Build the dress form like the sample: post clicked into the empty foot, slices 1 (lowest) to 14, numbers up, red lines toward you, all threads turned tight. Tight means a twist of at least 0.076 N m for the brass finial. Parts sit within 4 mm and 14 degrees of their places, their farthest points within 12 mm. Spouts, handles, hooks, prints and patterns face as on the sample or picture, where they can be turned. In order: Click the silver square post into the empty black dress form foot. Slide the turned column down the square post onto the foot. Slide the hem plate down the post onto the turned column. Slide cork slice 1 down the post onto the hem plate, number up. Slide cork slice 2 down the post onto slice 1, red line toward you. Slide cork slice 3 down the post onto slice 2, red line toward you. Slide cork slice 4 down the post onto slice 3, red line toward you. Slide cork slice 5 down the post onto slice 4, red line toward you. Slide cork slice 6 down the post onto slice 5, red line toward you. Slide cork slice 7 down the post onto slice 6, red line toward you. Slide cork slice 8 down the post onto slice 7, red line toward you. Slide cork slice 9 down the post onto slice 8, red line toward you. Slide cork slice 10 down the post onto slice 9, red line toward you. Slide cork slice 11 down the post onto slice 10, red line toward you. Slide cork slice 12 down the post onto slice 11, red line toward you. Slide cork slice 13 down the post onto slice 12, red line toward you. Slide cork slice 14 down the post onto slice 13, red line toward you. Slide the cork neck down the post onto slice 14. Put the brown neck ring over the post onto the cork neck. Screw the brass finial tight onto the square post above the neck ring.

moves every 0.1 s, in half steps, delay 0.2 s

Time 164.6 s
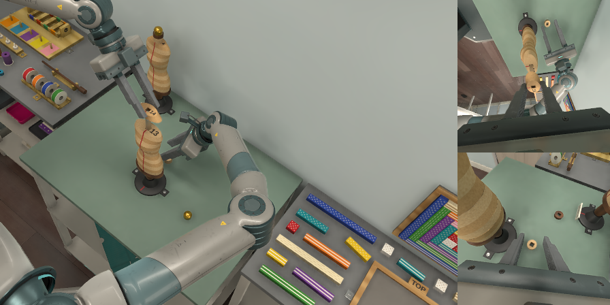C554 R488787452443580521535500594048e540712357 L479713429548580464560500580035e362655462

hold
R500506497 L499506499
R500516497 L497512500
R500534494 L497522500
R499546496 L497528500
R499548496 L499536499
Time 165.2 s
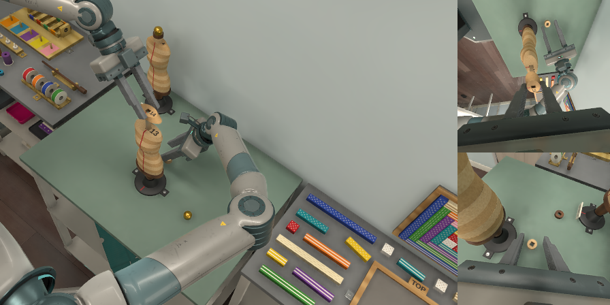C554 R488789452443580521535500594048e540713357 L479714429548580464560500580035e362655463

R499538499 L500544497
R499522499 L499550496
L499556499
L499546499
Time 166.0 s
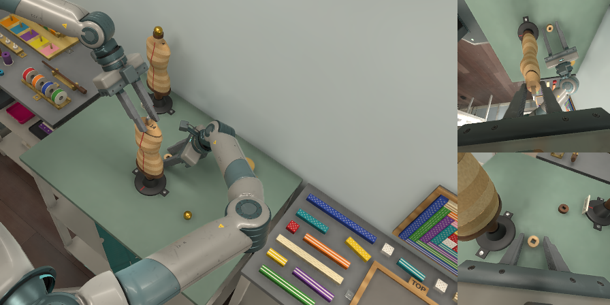C554 R488797452443580521534500594048e539718357 L479728429548580464560501580035e363661465

R499498499500500500474 L499500499500500500516
hold
hold
hold
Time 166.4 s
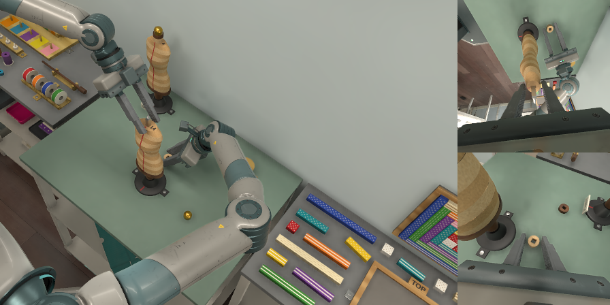C554 R488797452443580521535500594027e539718357 L479728429548580464560501580051e363661465

hold
hold
hold
R500498497
R503498497
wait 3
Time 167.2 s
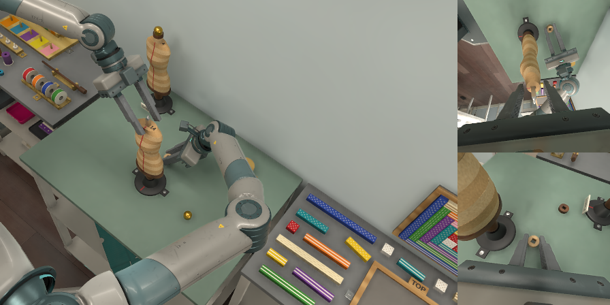C554 R488797452443580521534500594027e539718357 L479729429548580464560501580051e363661466

hold
L489492506
L476486516
L450478535
L431476555
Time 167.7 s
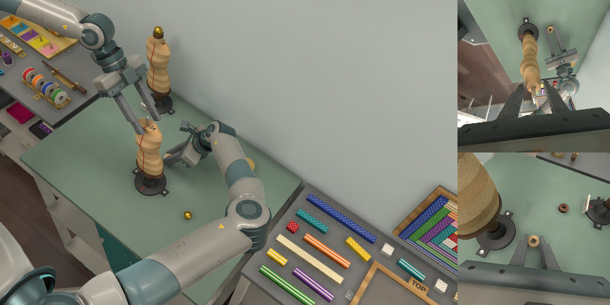C554 R488797452443580521534500594027e539718357 L478728430548580464560501580051e362661466

L421496579504502504500
L425524595507506510500
L449564596514508517500
R500496497 L474598590517510523500
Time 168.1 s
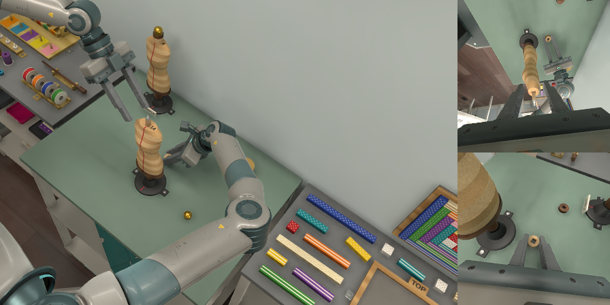C554 R488797452443580521535500594027e539718357 L468726439547580464560500580051e353663467

R500484497 L496618583521512527500
R501464496 L505628579524514530500
R500432494 L508630576528514531500e606520504
R497400492500498500500 L510632575531514531500e610522500
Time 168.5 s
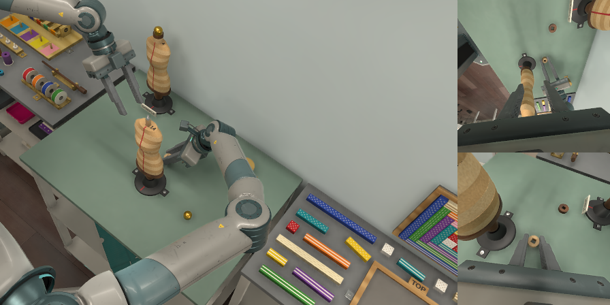C554 R488796452443580521535500594027e539718357 L464741454536588469565501576051e354668469

R492372489500496500500 L511632574532514530500e615526496
R492356486500494500500 L511632574531514528500
R490350484e504412493 L511630574530514527500
R492346483500494500500 L513626572528512526500
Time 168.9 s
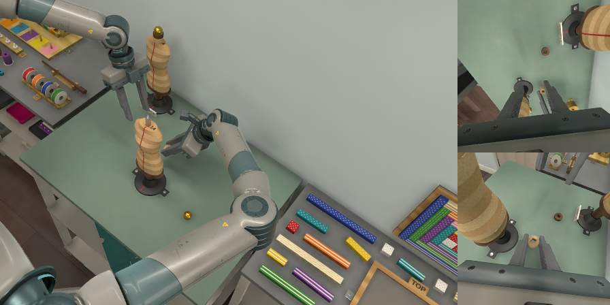C554 R488778451443580520533500594027e542707355 L466764467516597482571501570051e374673469

R490346482500494500500 L510614564525510520500
R489346480500494500500 L508596554523508517500e574562495
R487346479499494501500 L506570540517506511500e550558499
R487346479499494501500 L504548527e533552501
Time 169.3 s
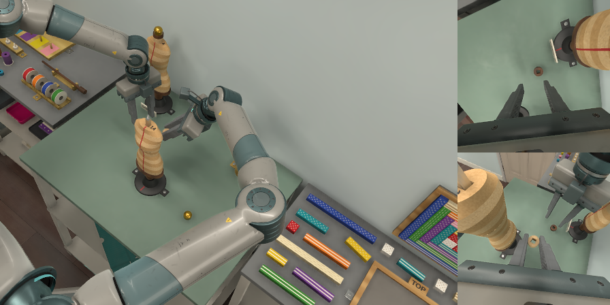C554 R487757449443580519531500595027e542696353 L468781477504600493575501566051e386679468

R486348475499494501500 L501526516507502504500
R483350469500494500500 L500512506504502501500
R477356458500494500500
R469368443e494432472
